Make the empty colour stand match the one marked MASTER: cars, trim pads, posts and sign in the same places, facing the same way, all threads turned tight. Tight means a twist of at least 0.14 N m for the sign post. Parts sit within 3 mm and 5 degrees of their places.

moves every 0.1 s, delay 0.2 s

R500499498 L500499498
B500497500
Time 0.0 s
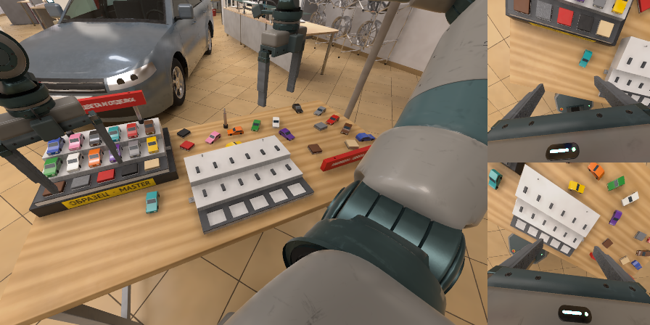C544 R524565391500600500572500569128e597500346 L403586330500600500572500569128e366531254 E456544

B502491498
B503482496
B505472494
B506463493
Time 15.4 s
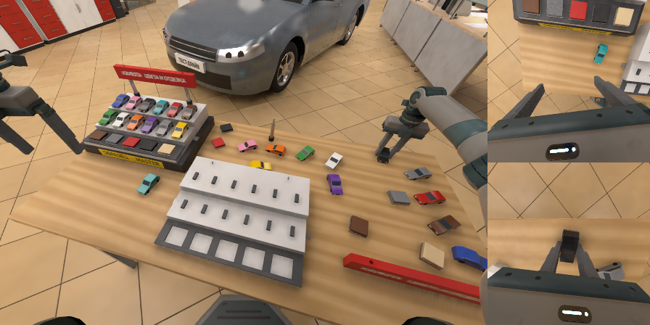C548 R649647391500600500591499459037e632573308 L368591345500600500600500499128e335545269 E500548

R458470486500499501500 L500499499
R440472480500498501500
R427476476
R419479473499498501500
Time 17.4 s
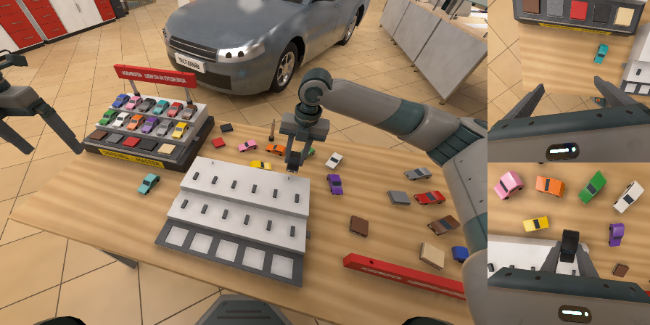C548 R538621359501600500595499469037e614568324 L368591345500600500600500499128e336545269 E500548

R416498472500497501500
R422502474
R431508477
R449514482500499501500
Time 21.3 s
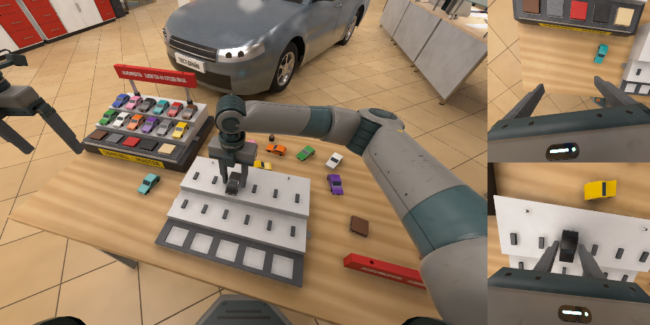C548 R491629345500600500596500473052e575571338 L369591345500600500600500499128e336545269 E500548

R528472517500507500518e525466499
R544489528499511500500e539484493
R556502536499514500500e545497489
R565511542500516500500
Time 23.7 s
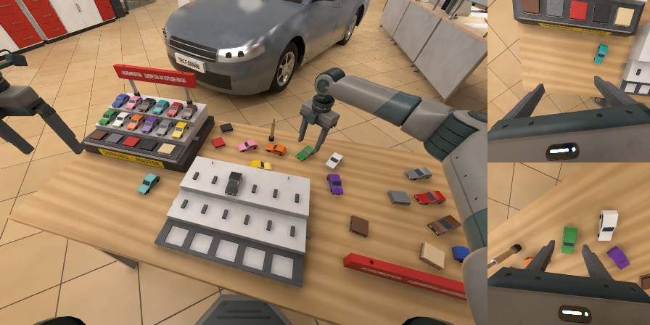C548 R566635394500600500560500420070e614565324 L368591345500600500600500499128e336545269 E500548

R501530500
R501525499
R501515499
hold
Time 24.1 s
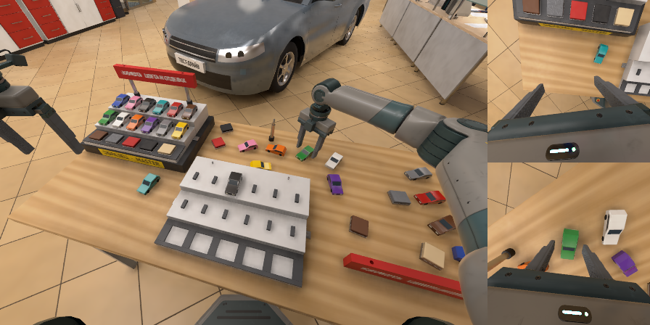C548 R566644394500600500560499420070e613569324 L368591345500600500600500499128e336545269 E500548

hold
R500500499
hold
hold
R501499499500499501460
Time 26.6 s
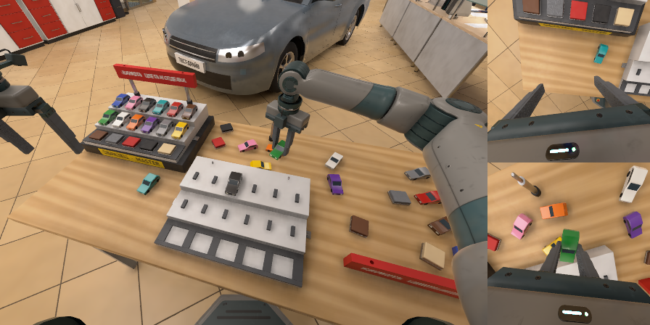C548 R530622374501600500575500434037e602561331 L369591345500600500600500499128e336545269 E500548

R423492453499487501500
R423495453499487500500
R423497453499487500500
R423497453500487500500
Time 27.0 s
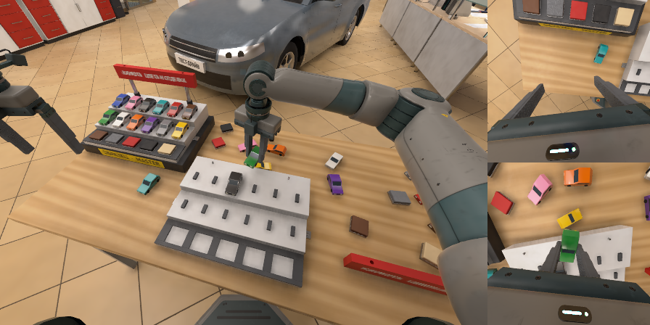C548 R505617361500600500583500445037e587559337 L369591345500600500600500499128e336545269 E500548

R423497454500487501500
R423497454500487501500e426497502
R424498454500488501500 Le501497502
R431503458500489501500
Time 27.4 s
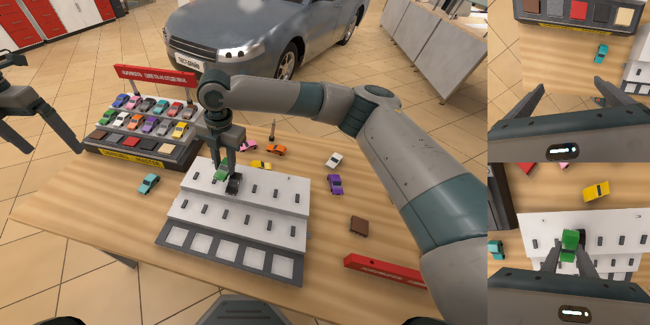C548 R481617347501600500590499457037e564559341 L369591345500600500600500499128e336545269 E500548

R440509463500490501500
R457525473500493501500
R474539483500495501500
R487543491
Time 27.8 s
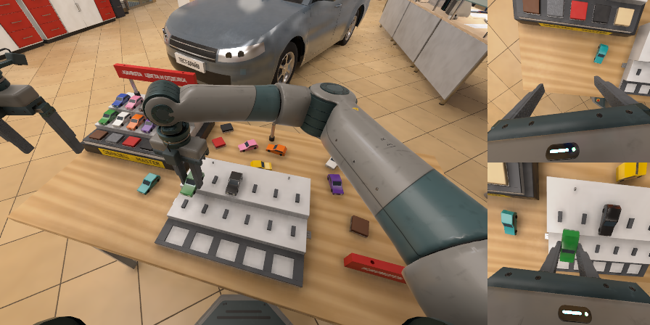C548 R458617334501600500595499469037e542558340 L369591345500600500600500499128e336545269 E500548

R495537496
R499524498
hold
hold
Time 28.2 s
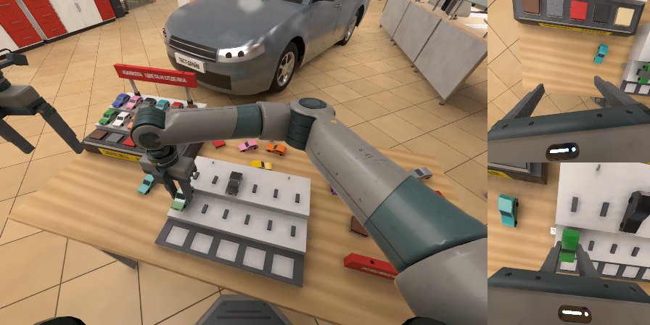C548 R451630330500600499596499473037e535565338 L369591345500600500600500499128e336545269 E500548

hold
hold
R501499499
R501500499
R501501498
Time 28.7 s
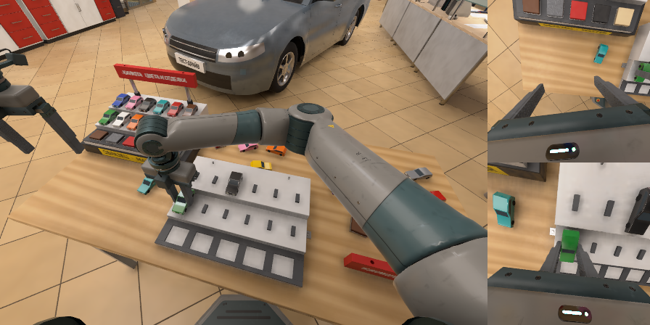C548 R451633330500600500596500473037e535568338 L369591345500600500600500499128e336545269 E500548

R501503498
R500505499
R500506499
R501506499
R501506499
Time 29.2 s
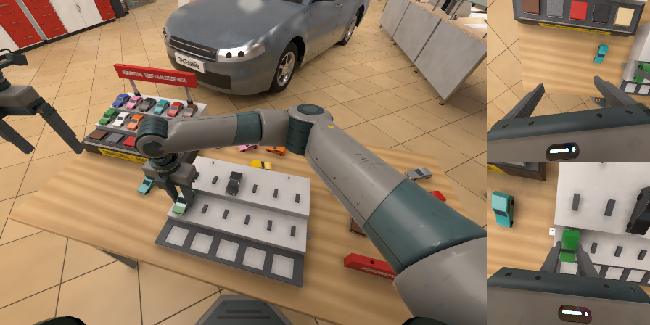C548 R451634329500600500596500473037e535568338 L369591345500600500600500499128e336545269 E500548

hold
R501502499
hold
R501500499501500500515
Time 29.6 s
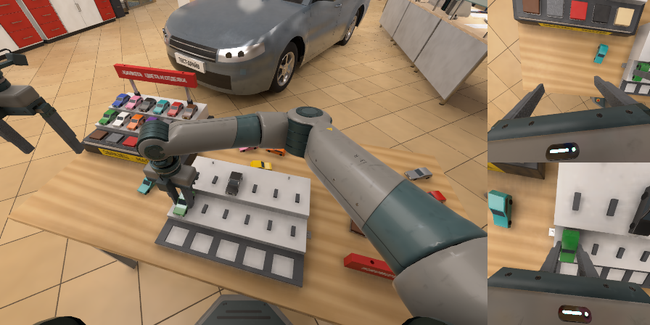C548 R450636329500600500596500473037e535570338 L369591345500600500600500499128e336545269 E500548

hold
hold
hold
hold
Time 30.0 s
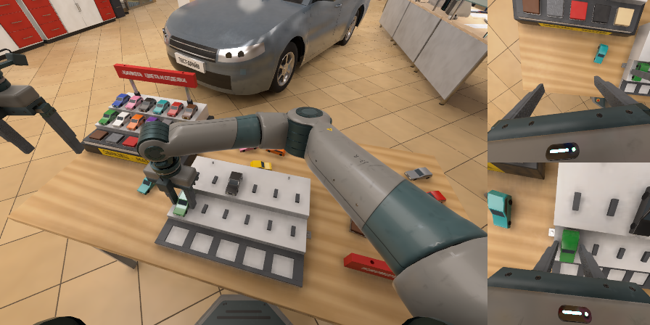C548 R450637330500600500596500473052e535570338 L369591345500600500600500499128e336545269 E500548

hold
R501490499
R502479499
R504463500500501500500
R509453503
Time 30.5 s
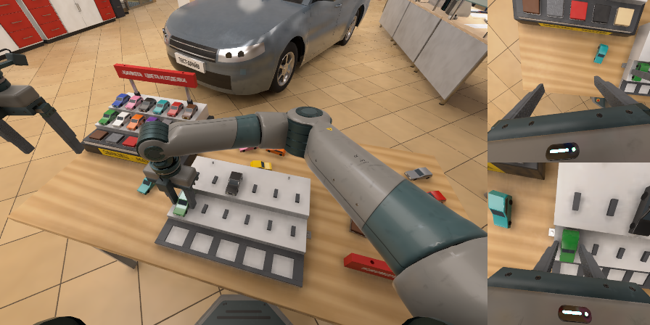C548 R451636329500600500596500473052e535570337 L369591345500600500600500499128e336545269 E500548

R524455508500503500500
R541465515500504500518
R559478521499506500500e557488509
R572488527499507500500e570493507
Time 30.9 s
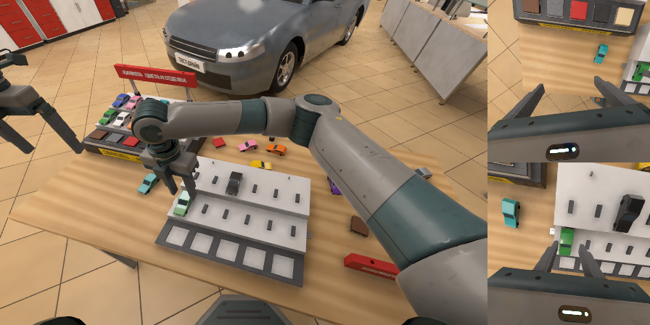C548 R455623331500600501596500471052e537563339 L369591345500600500600500499128e337545269 E500548

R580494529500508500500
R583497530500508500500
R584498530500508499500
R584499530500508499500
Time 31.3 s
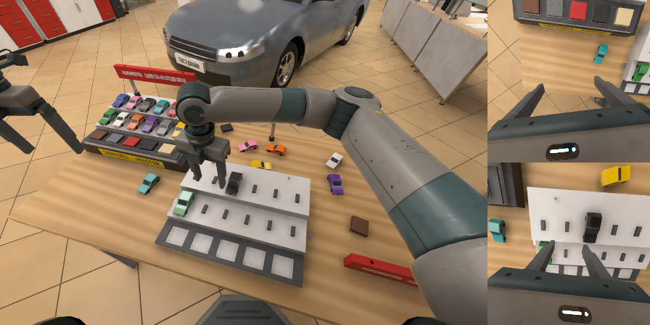C548 R476619339499600500593501464070e558560341 L369591345500600500600500499128e336545269 E500548

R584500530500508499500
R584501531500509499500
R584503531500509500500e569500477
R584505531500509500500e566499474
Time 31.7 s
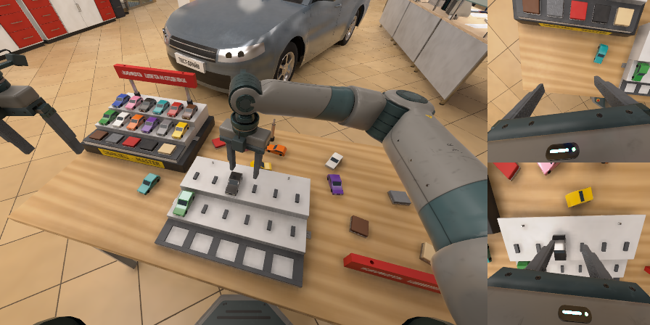C548 R502619349500600500590501456070e583560338 L369591345500600500600500499128e336545269 E500548

R584507531500508500500
R584508530500508499500
R583510530500508499500
R583512530500508499500
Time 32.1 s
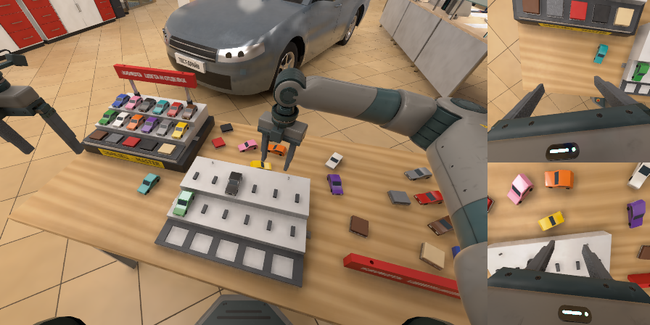C548 R528621359499600500585501448070e606560330 L369591345500600500600500499128e336545269 E500548

R583515530500508500500
R583517531501509500500e538502471
R582518530501509500500
R581518530501508499500
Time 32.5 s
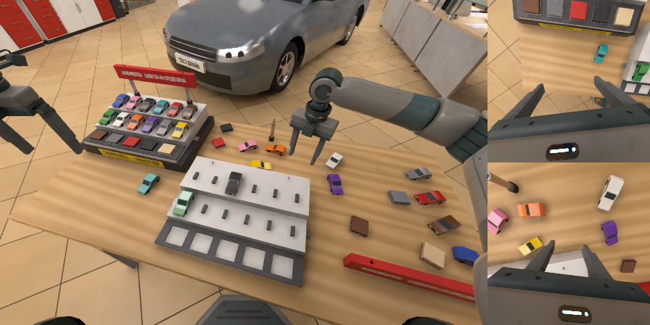C548 R554625369499600499580500441070e621562320 L369591345500600500600500499128e336545269 E500548

R577517528501508499500
R571516526500507499500
R557513520501506499500
R543509515501504500500
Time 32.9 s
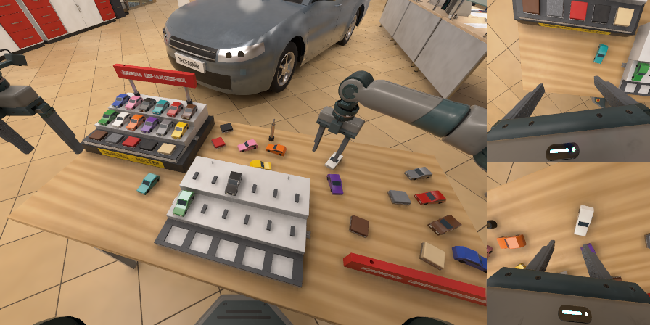C548 R579630378500600500575500434070e631562311 L368591345500600500600500499128e335545269 E500548

R525505508
R513502504
hold
hold
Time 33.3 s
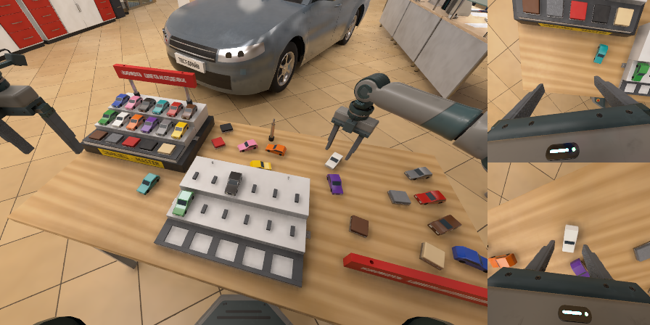C548 R592633383499600500572500430070e634564308 L368591345500600500600500499128e335545269 E500548

hold
hold
R500505499
R500512499
R500523499e495508504
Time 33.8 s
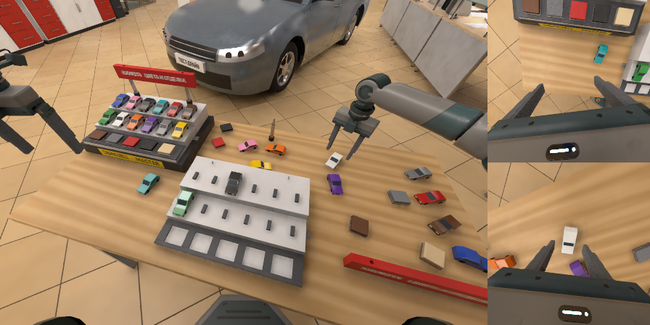C548 R593634383500600500572500430070e634564308 L368591345500600500600500499128e335545269 E500548

R500530499
R501530499
R501526499
R501516499
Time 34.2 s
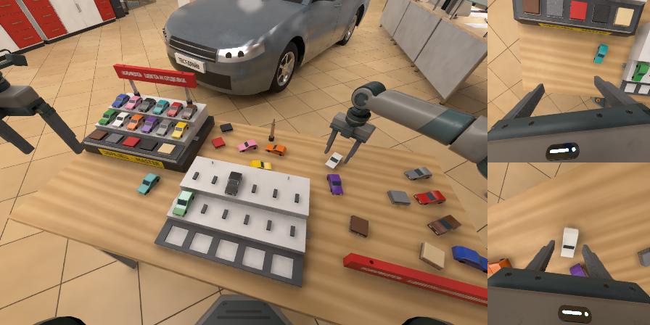C548 R593641383500600500572500430070e634566308 L368591345500600500600500499128e336545269 E500548

R500508499
hold
hold
hold
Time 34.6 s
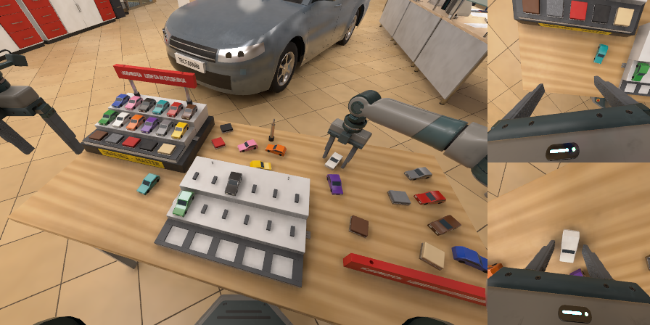C548 R593646383500600500572500430070e633569308 L368591345500600500600500499128e335545269 E500548

R500499499500501500460
R500499499500501500460
R500499499500500500460
R500499499500500500463
hold
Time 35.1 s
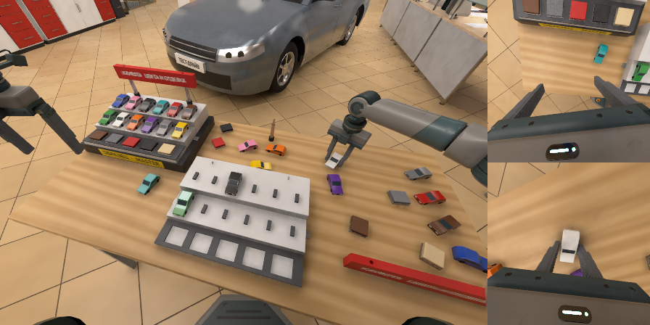C548 R593647383500600500571500430037e633569308 L368591345500600500600500499128e335545269 E500548

R501499499
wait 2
R498489498
R494479496500499500500
R482464491500498500500
R468455483500496500500
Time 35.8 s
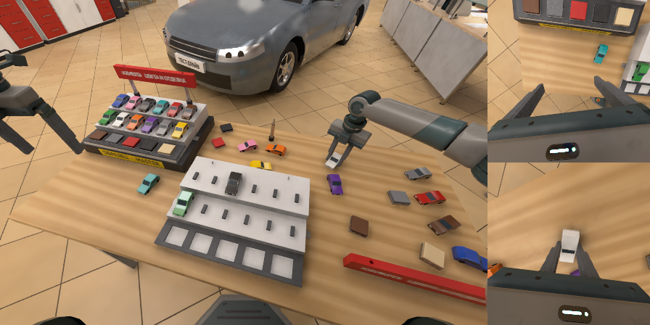C548 R593645383500600500571500430037e633569308 L368591345500600500600500499128e335545269 E500548

R450453475500494500500e493480511
R436456468500492500500
R427462464499491500500
R423466462499491500500
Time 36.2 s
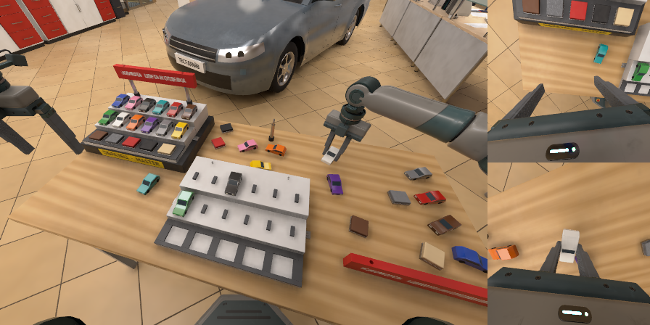C548 R582632378500600501574501433037e633564309 L368591345500600500600500499128e335545269 E500548

R421473460499491500500
R418480459499491500500
R417486458499490501500e455498533
R416490458499490501500e450498534
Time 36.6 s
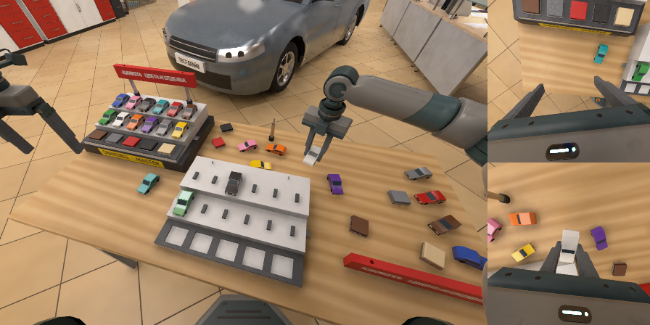C548 R557622367501600501580500441037e627560315 L368591345500600500600500499128e336545269 E500548

R416492458499490501500
R416492458500490501500
R417492458500490501500
R417493459500490500500
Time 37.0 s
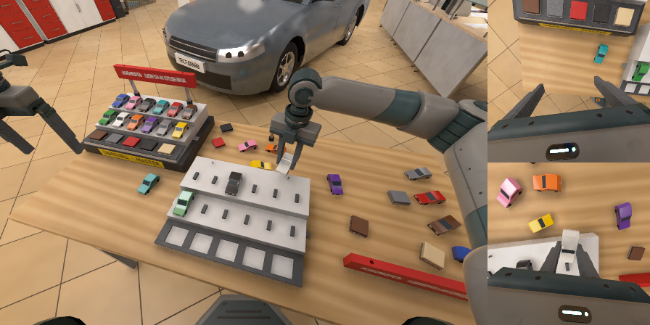C548 R531619354500600500586500450037e613560326 L368591345500600500600500499128e336545269 E500548

R417494459500490500500
R416495458500490500500
R416496458500490501500e416496518
R418497458500491501500e414498512
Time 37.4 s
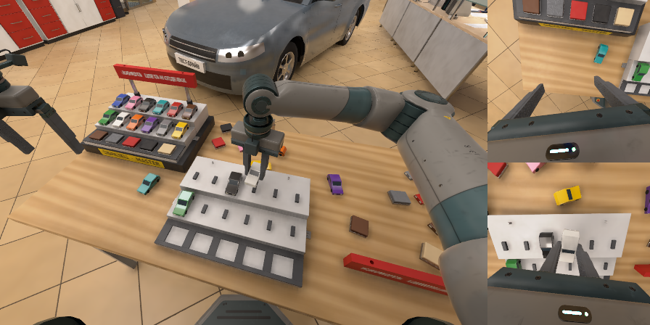C548 R504617342501600500591499459037e591560336 L369591345500600500600500499128e336545269 E500548

R424501461500491501500e421499507
R433508466500492501500
R451524475500494501500
R468538484
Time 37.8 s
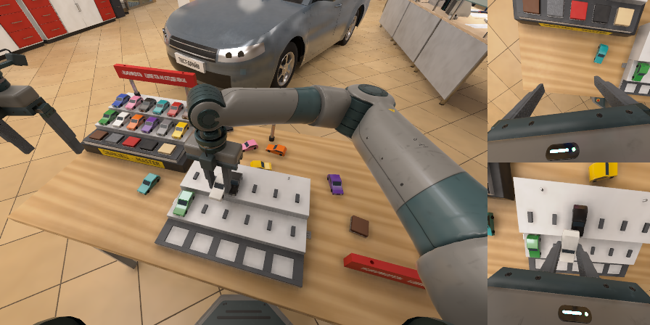C548 R478617330501600500595499469037e564558341 L369591345500600500600500499128e336544269 E500548

R485543491500498501500
R494538495
R499525497
hold
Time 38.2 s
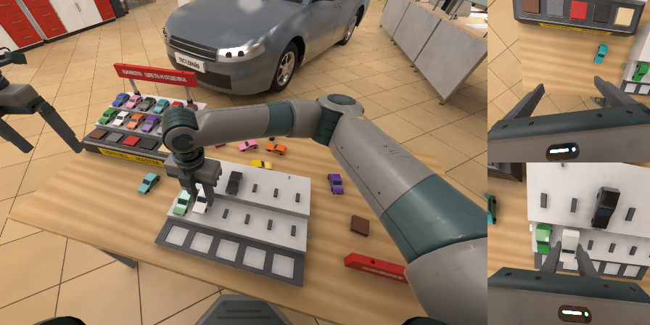C548 R468627325501600500596499473037e551564341 L369590345500600500600500499128e336544269 E500548

hold
hold
hold
hold
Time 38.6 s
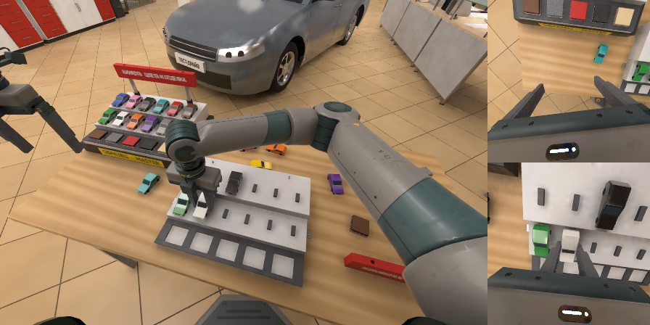C548 R467632325500600500596500473037e551568340 L369591345500600500600500499128e336544269 E500548

R501500499
R500501499
R500503499
R500505499
R501506499
R501507499
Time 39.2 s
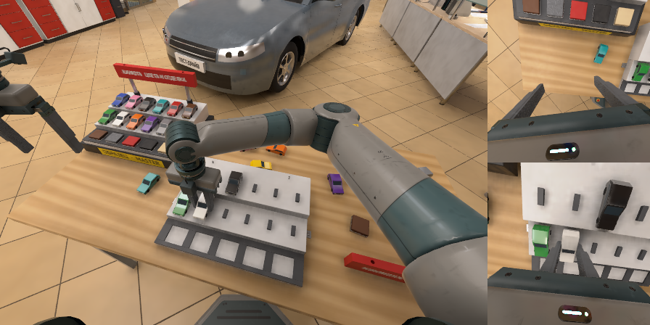C548 R467633325500600500596500473037e550568340 L369591345500600500600500499128e336544269 E500548

R501506499
R501505499
hold
hold
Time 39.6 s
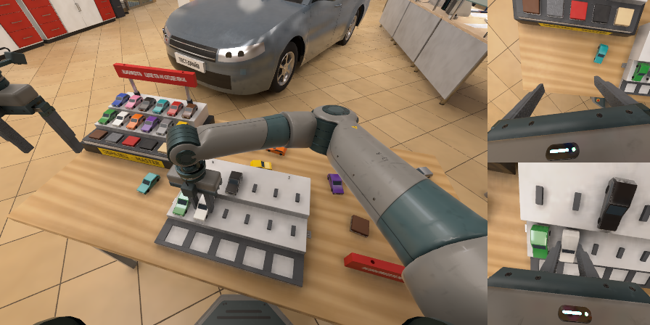C548 R467635325500600500596500473037e551570340 L369591345500600500600500499128e336544269 E500548

R501500499500500500515
hold
hold
hold
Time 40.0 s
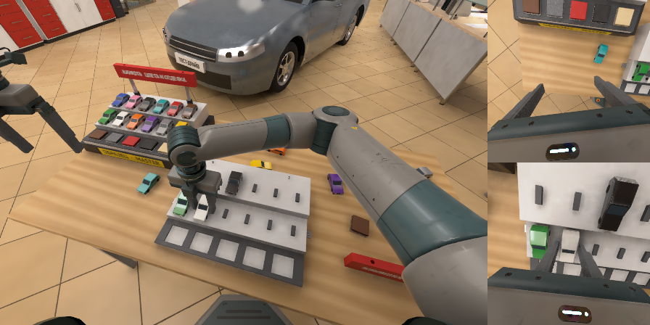C548 R467636325500600500596500473052e551570340 L369590345500600500600500499128e336544269 E500548

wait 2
R501489499
R501478500
R503461502500499500500
R507451506500497500500
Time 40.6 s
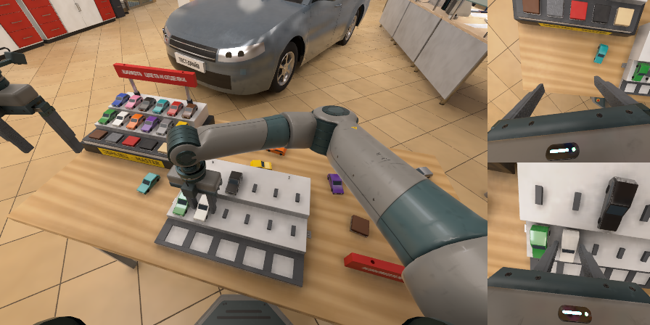C548 R467635325500600500596500473052e551570340 L369591345500600500600500499128e336544269 E500548

R517453518500490500500
R530463531500483500518
R543476547500475500500
R553485558500469500500
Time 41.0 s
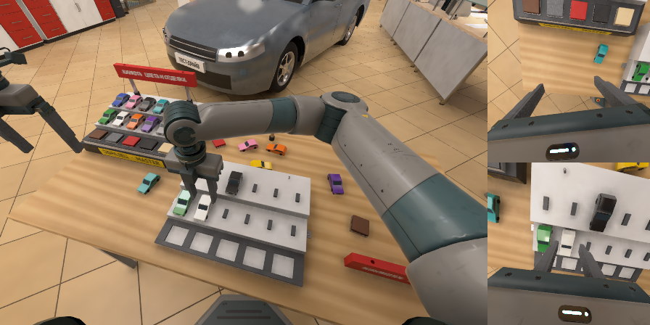C548 R470621328500600500598500479052e552562341 L369591345500600500600500499128e336544269 E500548

R559490565500466500500e556487497
R561492568500464500500
R562492569501464500500
R562493568501463500500
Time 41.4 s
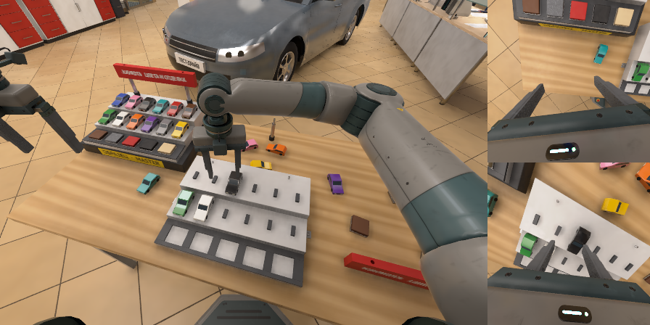C548 R486617346500600500599500511070e568558341 L369591345500600500600500499128e336545269 E500548

R562493568501463500500
R563493569501463500500
R563493569501463500500
R562493568501463500500
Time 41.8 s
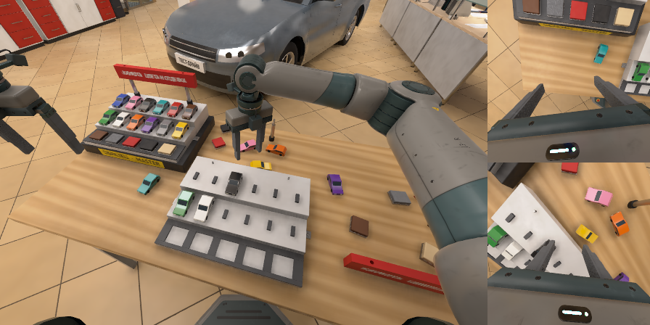C548 R505615368500600499587501549070e583556338 L369591345500600500600500499128e336545269 E500548

R559494565501465500500
R555496560501468500500e504491499
R544500548502474499500
R533504535502480499500
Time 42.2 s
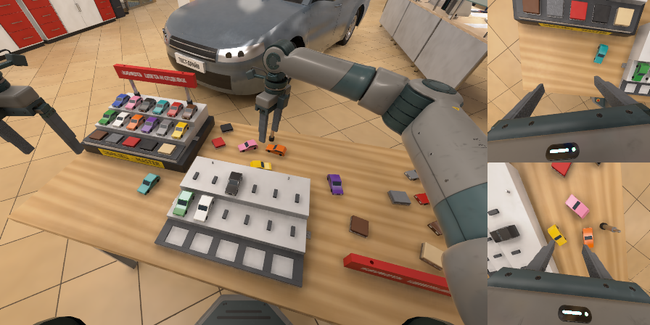C548 R524613389499600499561501579070e590554336 L369591345500600500600500499128e336545269 E500548

R520504520
R510502510
hold
R501500501501499500500
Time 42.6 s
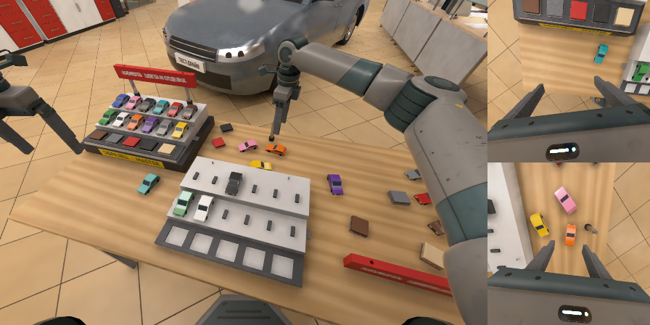C548 R534614400500600499544501590070e591552336 L369591345500600500600500499128e336545269 E500548

hold
hold
hold
R501510498
R501522498
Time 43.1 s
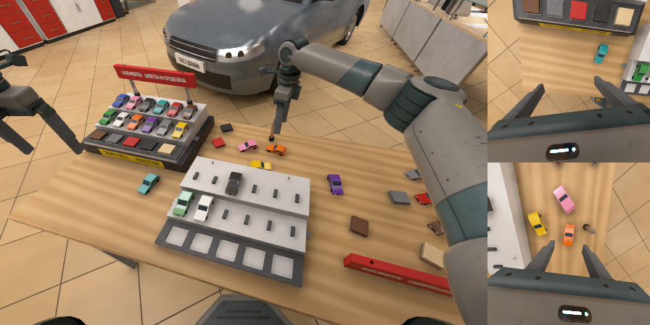C548 R535615401500600500542500591070e591552336 L369591345500600500600500499128e336545269 E500548

R502539499
R502552499
R502560499
R501562499
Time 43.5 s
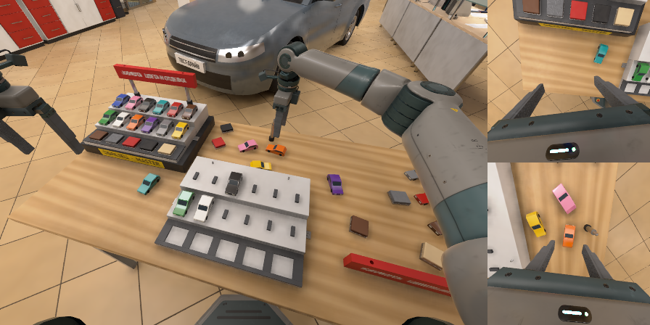C548 R535620401500600500542500591070e591556336 L369591345500600500600500499128e336545269 E500548

R501555499e492529499
R501545498e493522499
R501528499
R501514499
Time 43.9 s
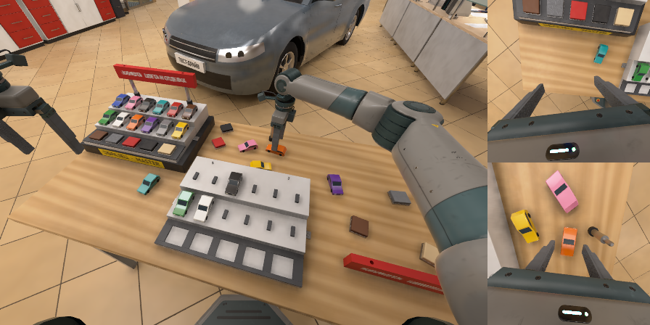C548 R535639401500600500542500591070e590566335 L369591345500600500600500499128e336545269 E500548

hold
hold
hold
hold
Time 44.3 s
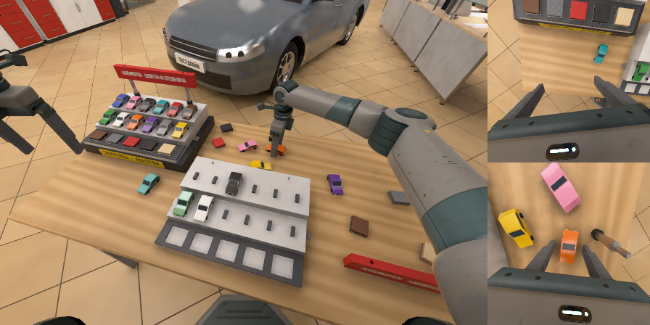C548 R535647401500600500542500591070e589569335 L369591345500600500600500499128e336545269 E500548

R501499499500500500460
R501499499500500500460
R501499499500500500460
R501499499500500500460
hold
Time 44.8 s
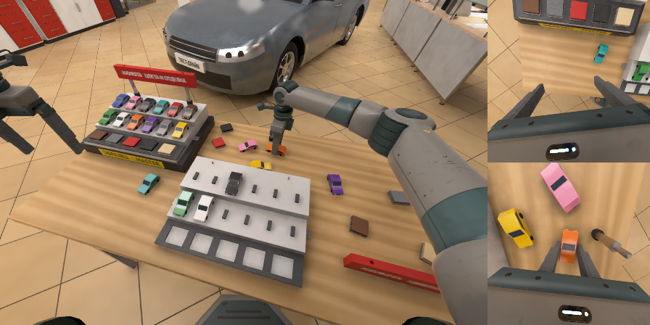C548 R535647401500600500542500591037e589569335 L369591345500600500600500499128e336545269 E500548

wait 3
R500490497500499500500
R497479493500496500500
R490465482500490500500
R482457469500482500500
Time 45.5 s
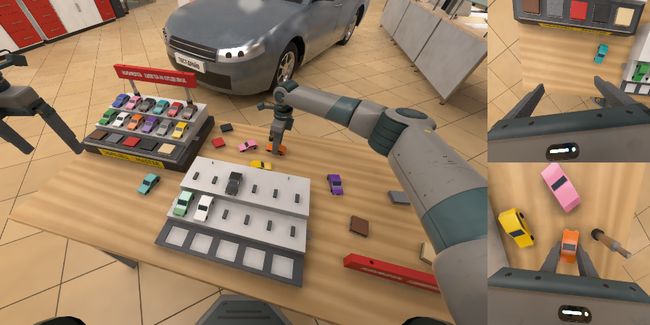C548 R535646401500600500542500591037e589569335 L369591345500600500600500499128e336545269 E500548

R473452453500472500500
R466453442499465500500
R462455434499461500500e504476501
R459458430499458500500
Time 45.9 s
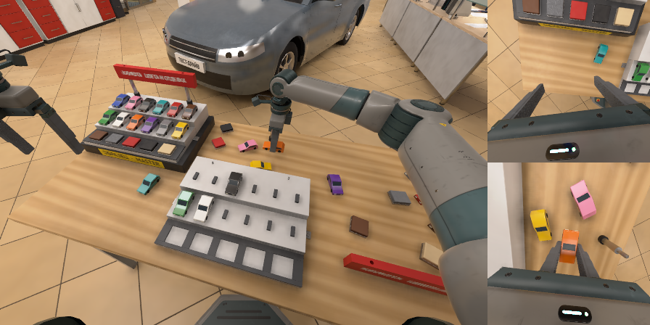C548 R529633391500600501522499597037e593564335 L369591345500600500600500499128e336545269 E500548

R457464427499456500500
R456471424498455500500
R454478422498454500500
R454484421498453500500
